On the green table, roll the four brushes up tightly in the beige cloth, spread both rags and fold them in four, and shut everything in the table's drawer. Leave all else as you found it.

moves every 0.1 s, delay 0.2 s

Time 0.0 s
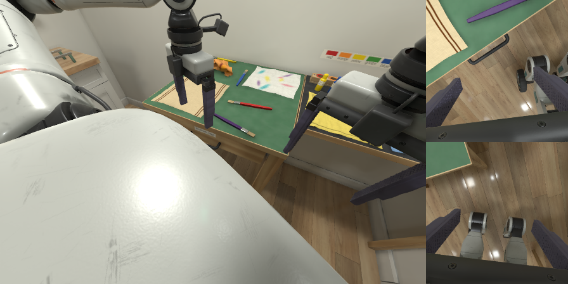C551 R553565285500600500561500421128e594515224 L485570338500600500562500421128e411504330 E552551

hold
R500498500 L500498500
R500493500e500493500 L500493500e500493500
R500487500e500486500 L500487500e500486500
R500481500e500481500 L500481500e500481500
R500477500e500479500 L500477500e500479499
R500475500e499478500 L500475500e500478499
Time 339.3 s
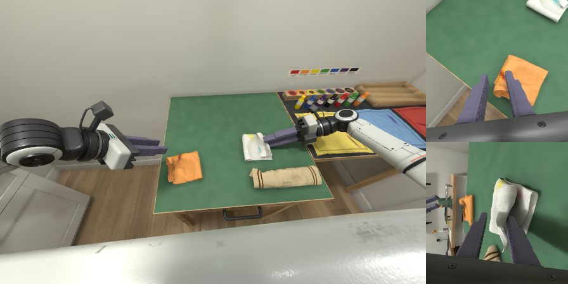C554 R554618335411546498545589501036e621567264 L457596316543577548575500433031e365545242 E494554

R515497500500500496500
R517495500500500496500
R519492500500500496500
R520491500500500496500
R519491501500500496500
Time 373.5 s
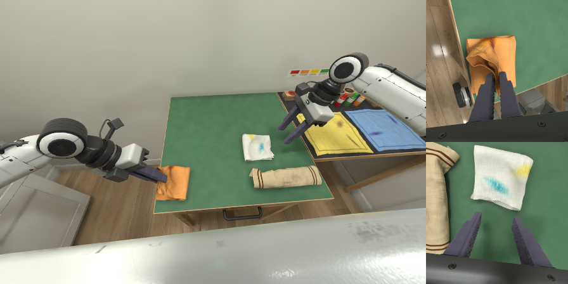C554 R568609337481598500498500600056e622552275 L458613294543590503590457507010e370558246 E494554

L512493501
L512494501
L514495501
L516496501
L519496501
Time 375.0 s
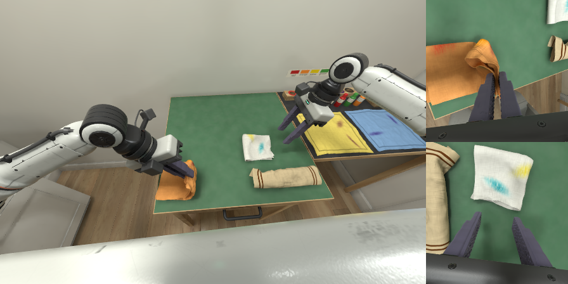C554 R568609337481598500498500600056e622552275 L480607296543590503590457507010e385566265 E494554

hold
L495499499500500497500
L489497499500500494500
L486497499501500493500
L487498499501500493500
L488499499500500494500
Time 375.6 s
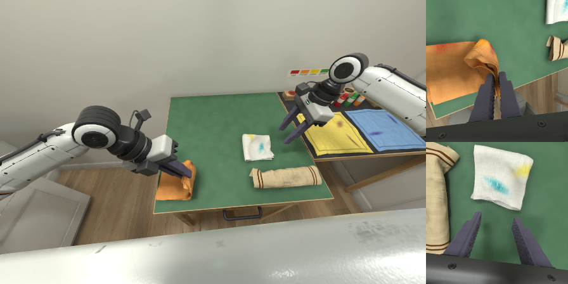C554 R568609337481598500498500600056e622552275 L477606295548588504587452507010e379565258 E494554

L489500499500500494500
L489502499500501493500
L488503500500500493500
L489503500500500494500
L490503499501500494500
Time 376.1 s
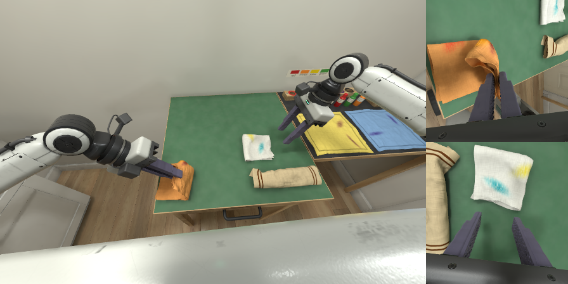C554 R568609337481598500498500600056e622552275 L471606295559581504581441506010e371561246 E494554

L490504499501500493500
L490504499501500492500
L491505499500500491500
L491506499500500491500
L491507500501500492500
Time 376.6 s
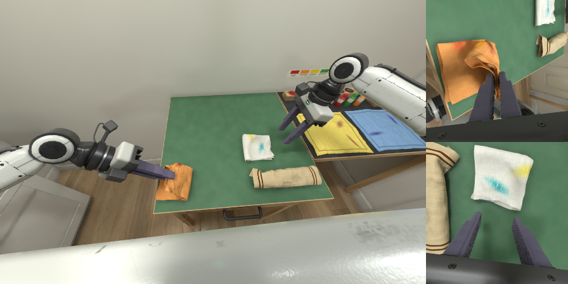C554 R568609337481598500498500600056e622552275 L465608294569572505572430505010e367557235 E494554

L491508500501500492500
L491510499501500491500
L490511499501500491500
L491511500501500491500
L493512500501500491500
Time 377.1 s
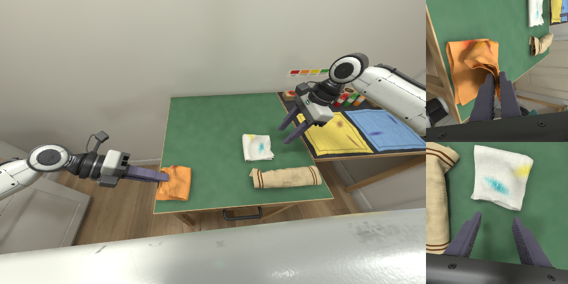C554 R568609337481598500498500600056e622552275 L460613294581559506559419504009e366556228 E494554

L495512499501500492500
L496511499500500493500
L497510499500500493500
L498509500501500494500
L499505500
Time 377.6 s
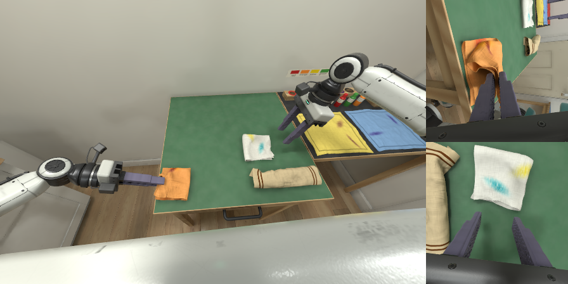C554 R568609337481598500498500600056e622552275 L456619294589545506545411503009e368562226 E494554

L500502500500500499500
hold
hold
L500499500500500498515
L500498500500500495500
